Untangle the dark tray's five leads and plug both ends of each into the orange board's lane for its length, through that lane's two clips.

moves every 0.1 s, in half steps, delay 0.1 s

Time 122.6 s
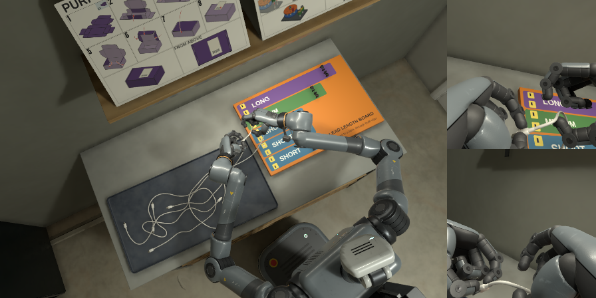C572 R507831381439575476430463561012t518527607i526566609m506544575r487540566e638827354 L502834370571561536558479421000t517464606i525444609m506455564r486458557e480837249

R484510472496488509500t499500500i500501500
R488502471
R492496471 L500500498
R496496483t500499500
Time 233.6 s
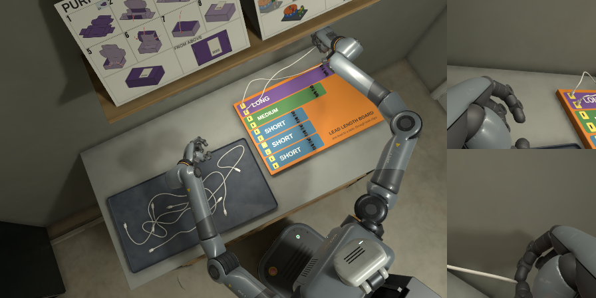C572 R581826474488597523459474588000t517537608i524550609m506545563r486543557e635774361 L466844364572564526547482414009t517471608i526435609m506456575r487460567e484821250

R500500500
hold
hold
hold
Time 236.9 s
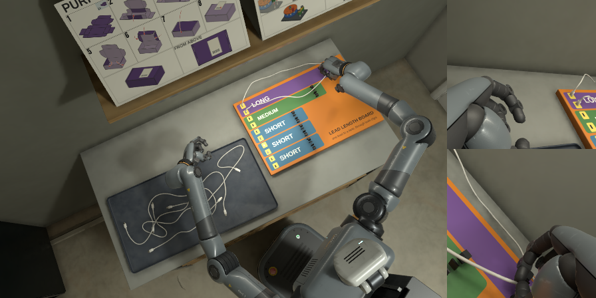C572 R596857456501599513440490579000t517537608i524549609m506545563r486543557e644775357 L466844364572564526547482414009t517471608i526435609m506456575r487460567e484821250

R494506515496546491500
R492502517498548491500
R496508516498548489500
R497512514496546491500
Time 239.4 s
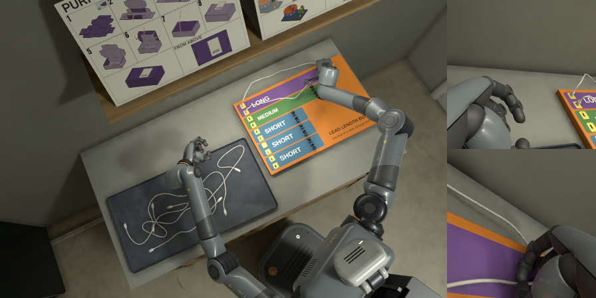C572 R593867459518598500499500600000t517537608i524550609m506545563r486543557e629780365 L466844364572564526547482414009t517471608i526435609m506456575r487460567e484821250

R507506487i500493495
R507506489t501504498i500498497m500499503r500499503
Rt500499499i500505498m500498507r500497506
Rt500496500i501509500m500501508r500499506
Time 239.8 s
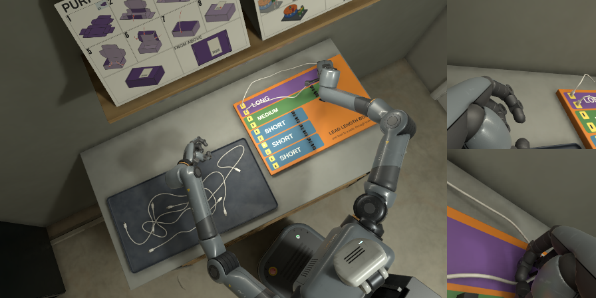C572 R594867458518598500499500600000t517537608i524550609m506545563r486543557e631780364 L466844364572564526547482414009t517471608i526435609m506456575r487460567e484821250

Rt500495501i501509501m500500509r500499506
Ri501509502r500500505
Rt500497501i501508502
hold
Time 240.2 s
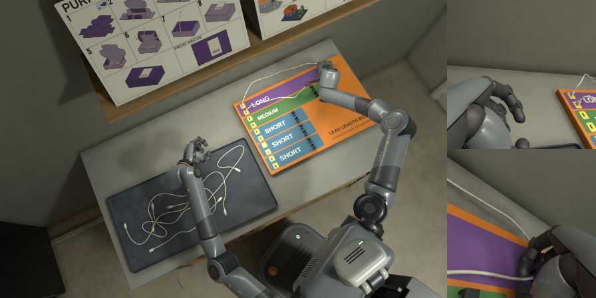C572 R594867457518598500499500600001t517534607i525557608m506544574r487540565e631780364 L466844364572564526547482414009t517471608i526435609m506456575r487460567e484821250

hold
Ri500504502
hold
Ri500505502
Rt500503499i500500501m500500499
R502498500t500504499i500499500r500500499
R503480503t500502499i500499500
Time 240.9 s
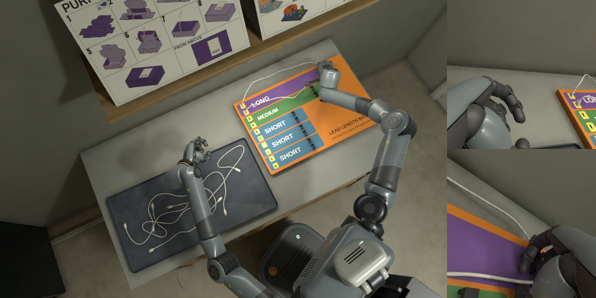C572 R594867457518598500499500600003t517533607i525561608m506544575r487540567e631780364 L466844364572564526547482414009t517471608i526435609m506456575r487460567e484821250

R503462503t500497500i500501500r500500501
R506452499500494502500t500495501i500502501m500500501r500500501
R517448498499486504500
R539444499496470509500
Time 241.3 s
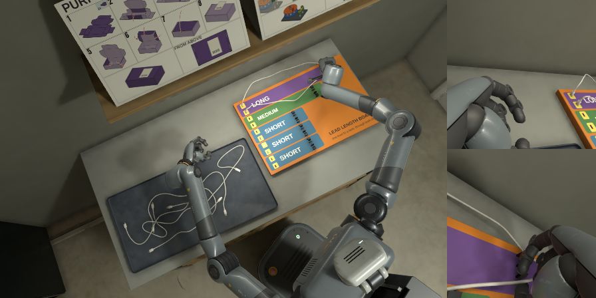C572 R596859457517599500496501600005t517532607i525562609m506544575r487540567e634778362 L466844364572564526547482414009t517471608i526435609m506456575r487460567e484821250

R553440500494456517500
R561440502495452519500
R557442501496454518500
R545452500497462514500
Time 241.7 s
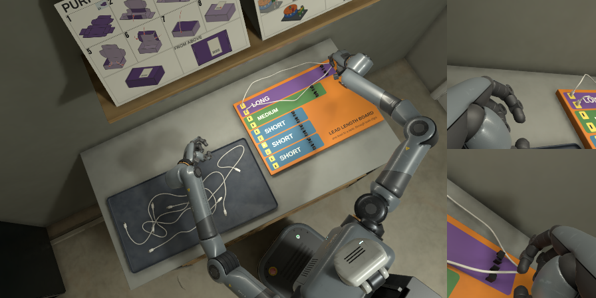C572 R607846458506600501465501594006t517530608i525562609m506544575r487540567e645773355 L466844364572564526547482414009t517471608i526435609m506456575r487460567e484821250

R531464501498470510500
R518480500499482506500
hold
hold
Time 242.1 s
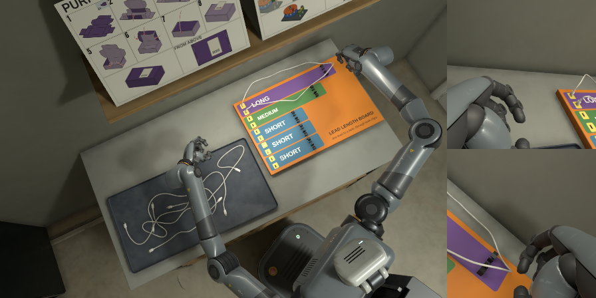C572 R613840458499600501449499586006t517530608i525562609m506544575r487540567e647772353 L466844364572564526547482414009t517471608i526435609m506456575r487460567e484821250

hold
hold
R481510510500492498500
R462524520503484497500
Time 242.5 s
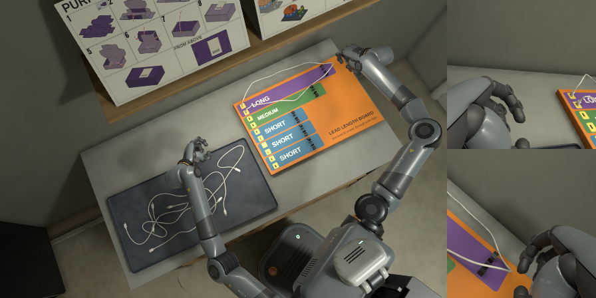C572 R613840458499600500449499586006t517530608i525562609m506544575r487540567e647772353 L466844364572564526547482414009t517471608i526435609m506456575r487460567e484821250

R452538528503480495500
R454544530503482495500e435516538
R469544526503488497500
R486534517
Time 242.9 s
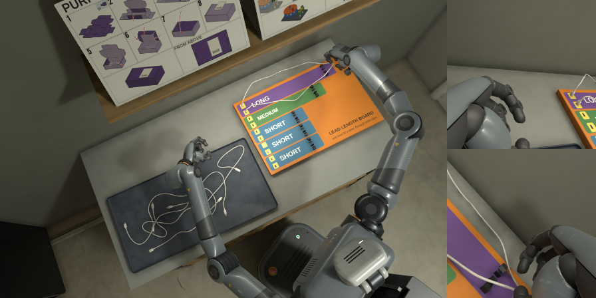C572 R602848464502600503437499578006t517530608i525562609m506544575r487540567e636775361 L466844364572564526547482414009t517471608i526435609m506456575r487460567e484821250

R499522506
hold
hold
hold
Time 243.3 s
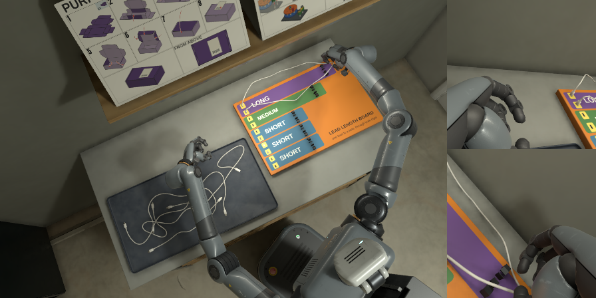C572 R602852466502600503436499577006t517530608i525562609m506544575r487540567e631777364 L466844364572564526547482414009t517471608i526435609m506456575r487460567e484821250

R497514497
R493530494
R493534494
R495530497
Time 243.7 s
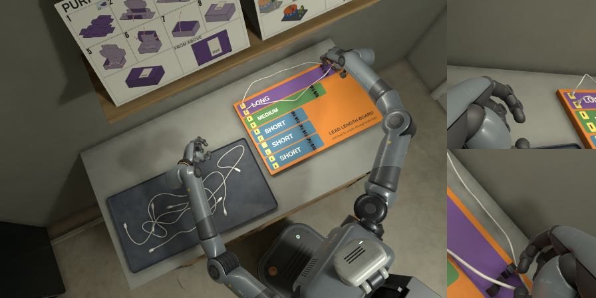C572 R601857465503600503436499577006t517530608i525562609m506544575r487540567e631778364 L466844364572564526547482414009t517471608i526435609m506456575r487460567e484821250

R499526498
R500520498
R500512498
hold
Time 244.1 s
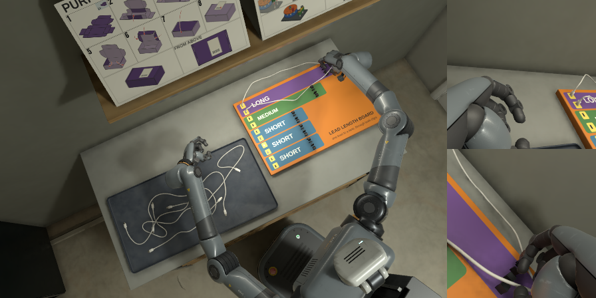C572 R601862465503600503436499577006t517530608i525562609m506544575r487540567e630781365 L466844364572564526547482414009t517471608i526435609m506456575r487460567e484821250

hold
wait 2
Rt500507500i500495500
hold
Ri500495500
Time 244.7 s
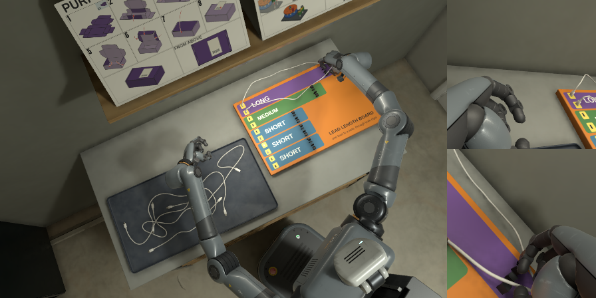C572 R600862464503600503436499577005t517531608i525562609m506544575r487540567e630781365 L466844364572564526547482414009t517471608i526435609m506456575r487460567e484821250

Rt500503500i500495500
Rt500502500i500495500
Rt500502500i500495500
Rt500503499i500495499
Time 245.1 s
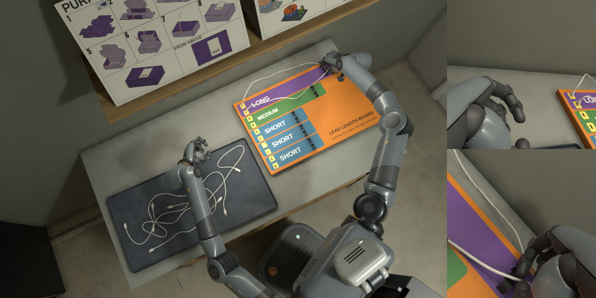C572 R600862464503600503436499577000t517537608i525555609m506544575r487540567e630781365 L466844364572564526547482414009t517471608i526435609m506456575r487460567e484821250

Rt500504500i500494499
Rt500505499
Rt500503498i500497498m500500499
Rt500506496i499494495m500500497r500500498
Rt501509495i499491494r500500497
Rm500500497
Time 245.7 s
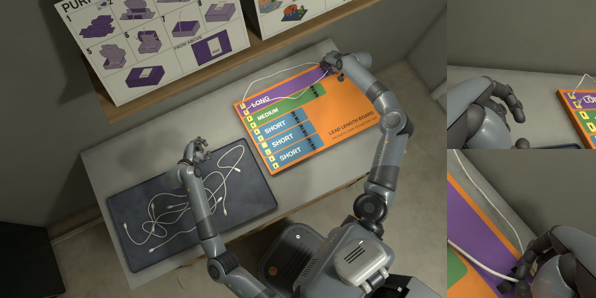C572 R600862464503600503436499577000t518538608i524552610m506544573r487540566e630781365 L466844364572564526547482414009t517471608i526435609m506456575r487460567e484821250

Rm500500497r500500497
Rm500500497r500500497
Rm500500497
Rm500500497r500500497
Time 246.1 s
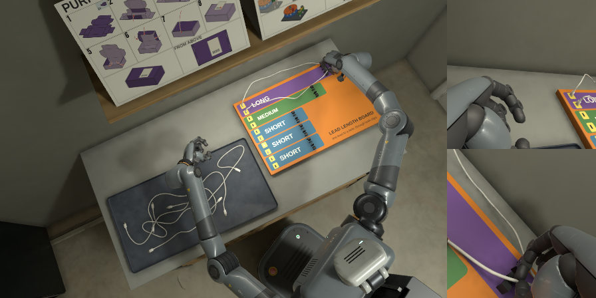C572 R600862464503600503436499577000t518538608i524552610m506544570r487540562e630781365 L466844364572564526547482414009t517471608i526435609m506456575r487460567e484821250

R500494500m500500497
R500484500m500500497r500500497
R500476500m500500497r500501497
R500476500m500500497
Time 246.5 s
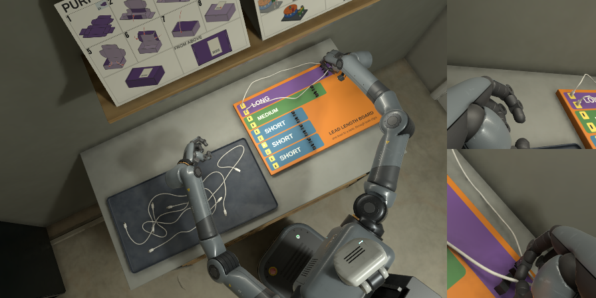C572 R600860465503600503436499577000t518538608i524552610m506544566r487540559e630780364 L466844364572564526547482414009t517471608i526435609m506456575r487460567e484821250

R500484500m500501498
Rr500501499
R498498500
Rr500501499
hold
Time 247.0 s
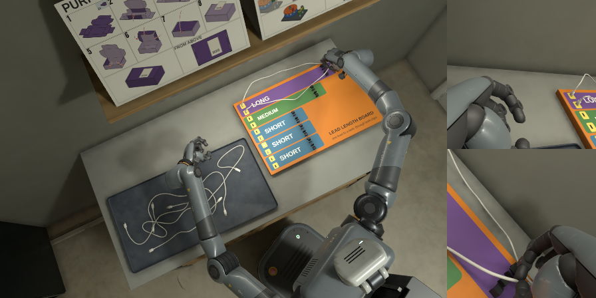C572 R600857465503600503436499577000t518538608i524552610m506545564r487542557e631779364 L466844364572564526547482414009t517471608i526435609m506456575r487460567e484821250

R504502501500508500500
R509508504500522502500
R513516507499536504500e496490499
R517520508497548503500
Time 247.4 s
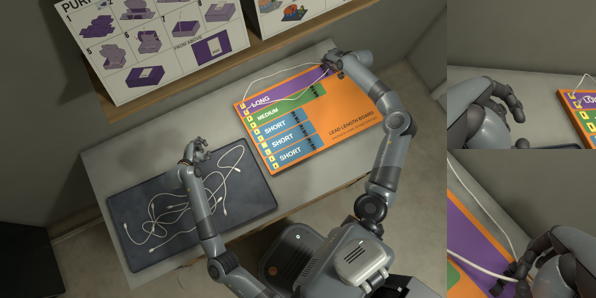C572 R601857465503600503440499580000t518538608i524552610m506545564r486542556e631778364 L466844364572564526547482414009t517471608i526435609m506456575r487460567e484821250

R516518510497546503500
R512514509499536504500e500502500
R509510506500522502500
R506504501500510502500
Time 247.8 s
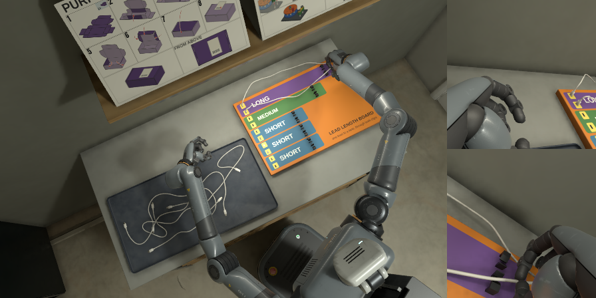C572 R604862467500600500471499596000t518538608i524552610m506545564r486542556e630777364 L466844364572564526547482414009t517471608i526435609m506456575r487460567e484821250

hold
hold
R500502498501506494500
R502506499502510490500
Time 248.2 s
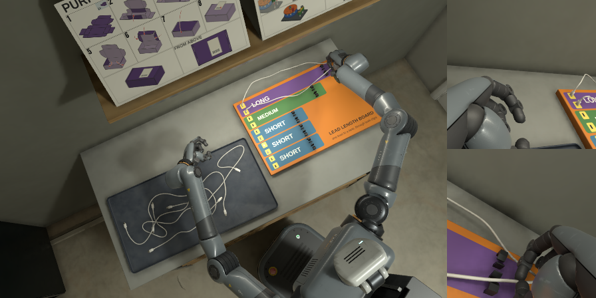C572 R605862467499600500475499597000t518538608i524552610m506545564r486542556e630777364 L466844364572564526547482414009t517471608i526435609m506456575r487460567e484821250

R498510500502508490500e500504500
R498514500502504492500
R500518498502502492500
R498520500502500492500
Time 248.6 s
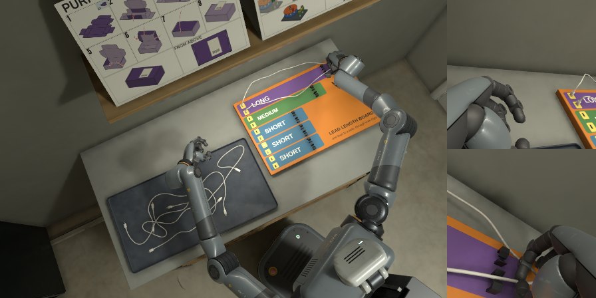C572 R605864467506600501480500598000t518538608i524552610m506545564r486542556e630777364 L466844364572564526547482414009t517471608i526435609m506456575r487460567e484821250

R496514501
R497506503e500510502
R500504500e506510501
R503504497e511504496
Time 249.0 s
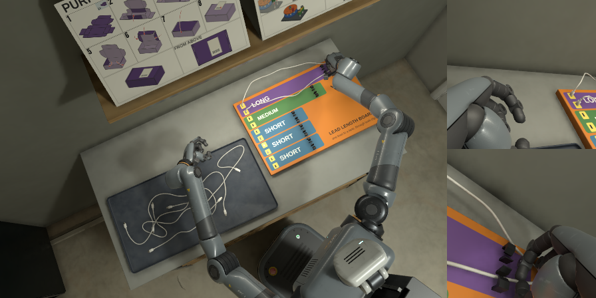C572 R605867467509600502480500598000t518538608i524552610m506545564r486542556e629779365 L466844364572564526547482414009t517471608i526435609m506456575r487460567e484821250

hold
R503504497
hold
hold
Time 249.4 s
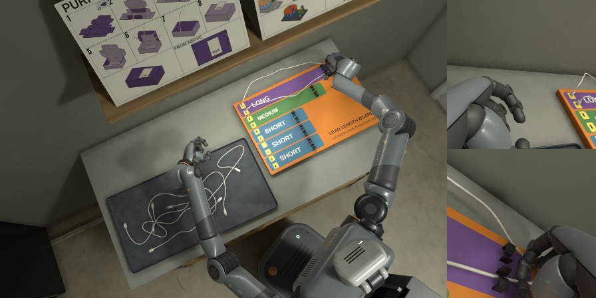C572 R605867467509600502480500598000t518538608i524552610m506545564r486542556e630779364 L466844364572564526547482414009t517471608i526435609m506456575r487460567e484821250

R504504493
R505504487
R506504483
R506504483
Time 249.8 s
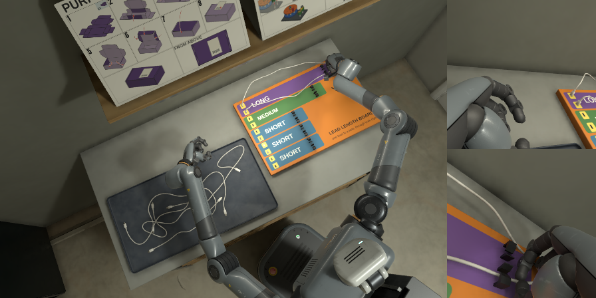C572 R605867466509600502480500598000t518538608i524552610m506545564r486542556e631779364 L466844364572564526547482414009t517471608i526435609m506456575r487460567e484821250

Rt501506497i500495496m500499502r500499502
Rt500500498i500502498m500500506r500499505
Rt500496499i501507499m500499510r500499507
Rt500495500i501507500r500500507
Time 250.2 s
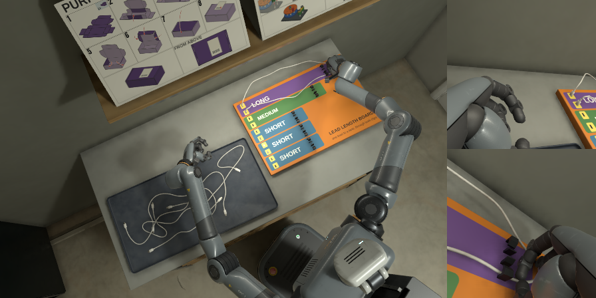C572 R606867463509600502480500598000t518538608i524553609m506544566r487542558e633778363 L466844364572564526547482414009t517471608i526435609m506456575r487460567e484821250

Rt500495501i501507501m500500505r500499506
Ri500506501m500500502
Rt499497501
hold
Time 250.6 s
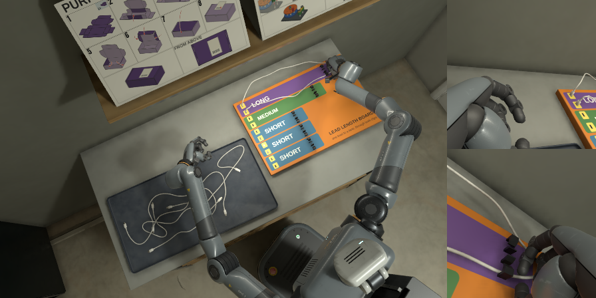C572 R606867463509600502480500598002t518534607i525560608m506544574r487540566e633778363 L466844364572564526547482414009t517471608i526435609m506456575r487460567e484821250

Ri500502501
Ri500501501
Rt500502500i500499500
Rt501505498i500497498m500500498r500500498
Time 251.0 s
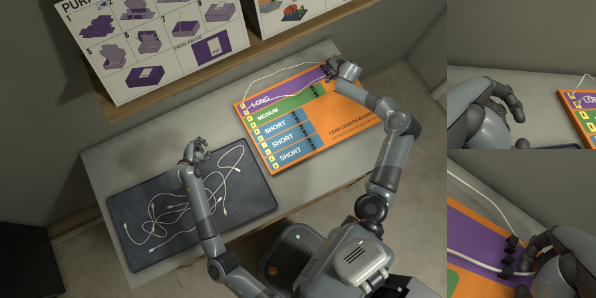C572 R606867463509600502480500598004t517532608i525561609m506544574r487540567e633778363 L466844364572564526547482414009t517471608i526435609m506456575r487460567e484821250

Rt501508497i500494497m500500497r500500497
R500500500
R502482500t500502499i500498499m500500499r500500499
R502464500t499495502i500503502m500500502r500500502
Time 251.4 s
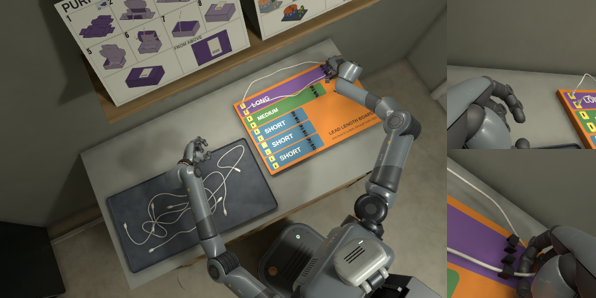C572 R606867463509600502480500598000t518539605i525557606m506544572r487540564e633778363 L466844364572564526547482414009t517471608i526435609m506456575r487460567e484821250

R502458499t499491503i500506503m500500503r500500503
R505454497500498500500t499492502i500506502m500500503
R512448493499486504500
R518440486496472507500i500501500
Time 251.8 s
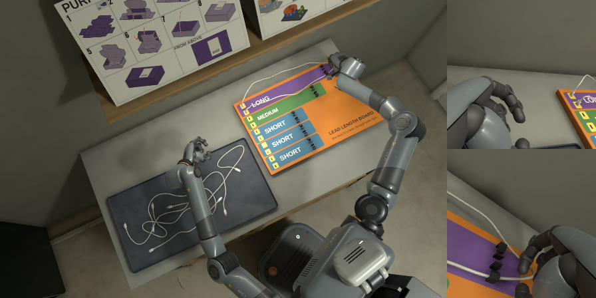C572 R607859463509600502480500598004t517532607i525561609m506544574r487540566e637776361 L466844364572564526547482414009t517471608i526435609m506456575r487460567e484821250

R523434481496466509500
R523430481495464511500
R518442484496470509500
R511460488499478506500
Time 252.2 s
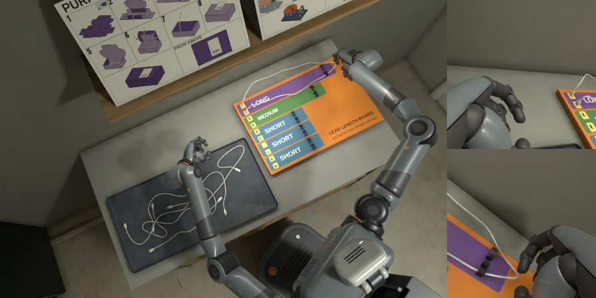C572 R611845460502600501458500591006t517530607i525563609m506544575r487540567e645772355 L466844364572564526547482414009t517471608i526435609m506456575r487460567e484821250

R506480493499488504500
hold
hold
hold
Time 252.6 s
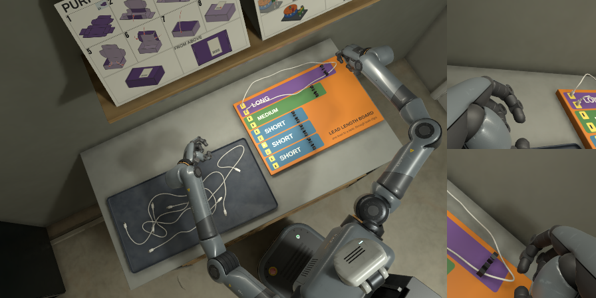C572 R613840458498600501449498586006t517530607i525562609m506544575r487540567e647772353 L466844364572564526547482414009t517471608i526435609m506456575r487460567e484821250

hold
R494500507498514500500
R486502515498528501500
R474508525499540504500
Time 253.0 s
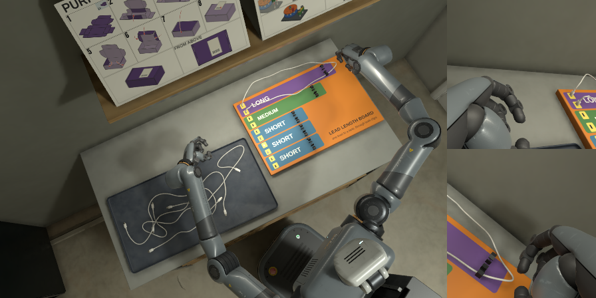C572 R612840459498600500455499589006t517530607i525562609m506544575r487540567e647772354 L466844364572564526547482414009t517471608i526435609m506456575r487460567e484821250

R466514529501550504500
R467520527501554504500
R472522522501556506500
R474528523501556506500
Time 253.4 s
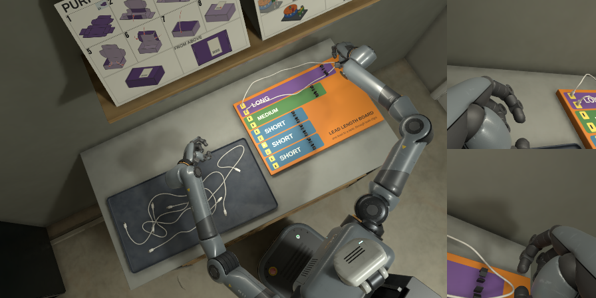C572 R605843465495600500490499600006t517530607i525562609m506544575r487540567e642773357 L466844364572564526547482414009t517471608i526435609m506456575r487460567e484821250

R474530525501556506500e448508527
R474532525501556506500e440510529
R472530524501554506500e436518528
R474538523501542504500e437526524
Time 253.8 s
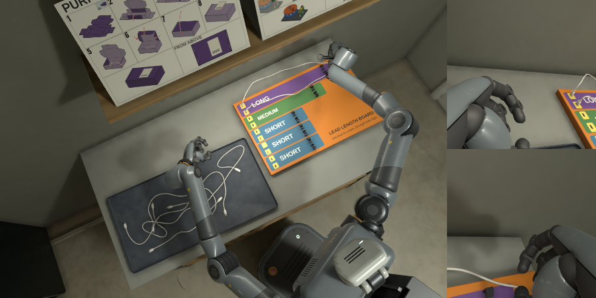C572 R599850470490599503532500595006t517530607i525562609m506544575r487540567e631775363 L466844364572565526547482414009t517471608i526435609m506456575r487460567e484821250

R476540521501528502500e437528522
R481538520500514500500
R486532515500504500500
R492518506
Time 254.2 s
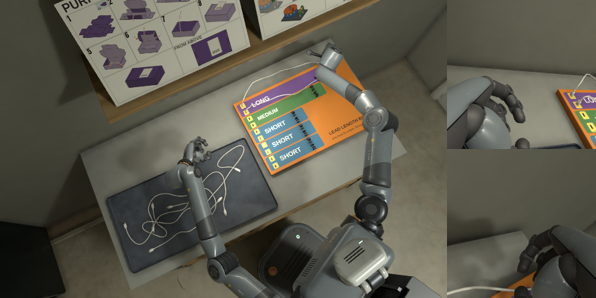C572 R594858475489599505548501588006t517530607i525562609m506544575r487540567e617781368 L466844364572564526547482414009t517471608i526435609m506456575r487460567e484821250

R498504501
hold
hold
R493520504
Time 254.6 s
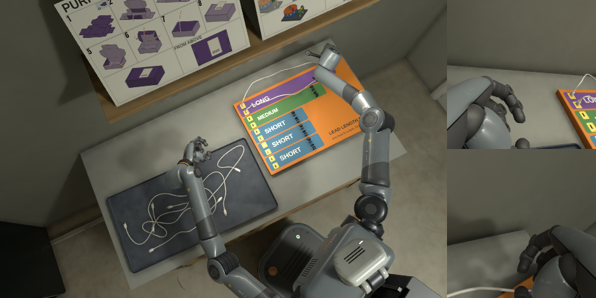C572 R594860475489599505548501588006t517530607i525562609m506544575r487540567e615784369 L466844364572564526547482414009t517471608i526435609m506456575r487460567e484821250

R488540507
R490542506
R495532503
R500516498
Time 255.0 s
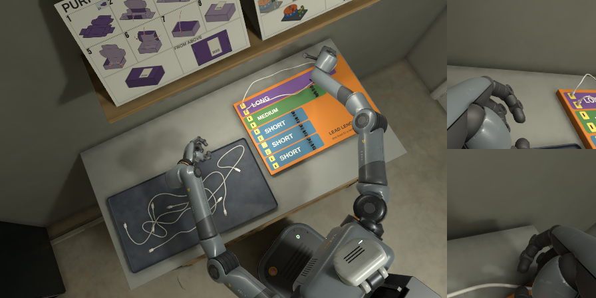C572 R592867477489599505548501588006t517530607i525562609m506544575r487540567e611789369 L466844364572564526547482414009t517471608i526435609m506456575r487460567e484821250

Rt501500501
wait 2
R500506500t500498501
Rt500503501i500495500
Rt500504501
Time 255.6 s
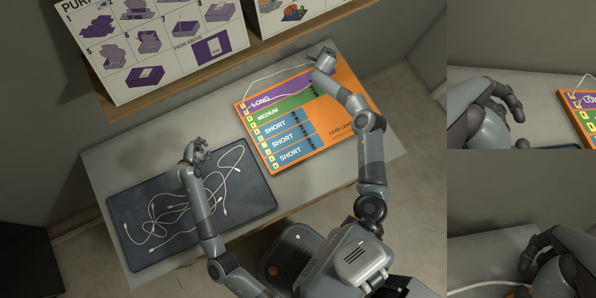C572 R592868476489599505548501588006t518531607i525562609m506544575r487540567e611790370 L466844364572564526547482414009t517471608i526435609m506456575r487460567e484821250

R500504500i500495500
Ri500495500
Rt500503500i500495500
Rt500503500i500495500
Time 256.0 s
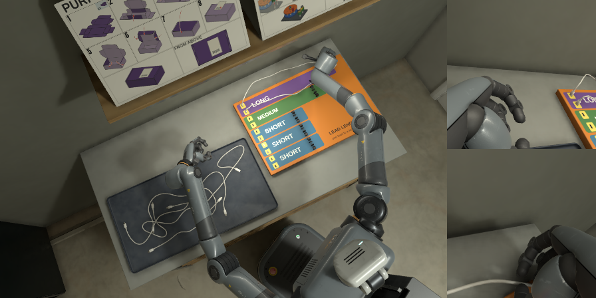C572 R591867476489599505548501588001t517533608i525557609m506544575r487540567e611789370 L466844364572564526547482414009t517471608i526435609m506456575r487460567e484821250

Rt500504500i500495500
R501504502t500504500i500495499
Rt500504500i499495499
Rt500505500
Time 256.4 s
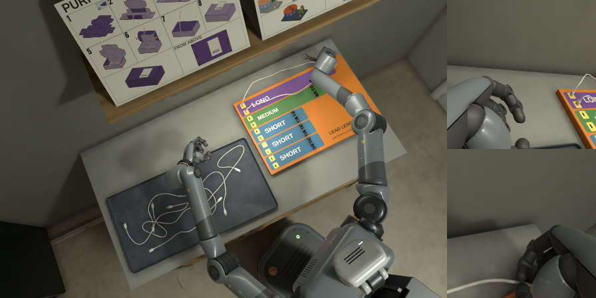C572 R591867476489599505548501588000t517535608i524551609m506544575r487540567e611789370 L466844364572564526547482414009t517471608i526435609m506456575r487460567e484821250

R502504500t500500499i500499500
Rt501504498i500497497m500500499r500500499
Rt501506497i500494496m500500497r500500497
Rt501509496i499493495
Rt501509497m500500497r500500497
